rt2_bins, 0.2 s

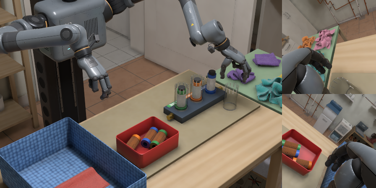R 537 -206 1078, 0 0 -100, 100 0 0, 48, tips 17 14 124, 26 79 125, 6 79 125, -13 40 66. L 702 356 995, -1 -1 -100, -79 -62 1, 72, tips 17 -2 124, 28 -91 125, 6 -91 125, -13 -40 66. Base. Camera 1737 -1020 1990, -64 54 -54, 65 76 -1

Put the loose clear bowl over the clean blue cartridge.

0 128 128 128 128 128 128 127 128 128 128 128 128 128 128 128 128 128 128 128 127 128 119 128 128 128 77 128 126 128 128 129 128 128 129 128 128 128 128 128 128 128
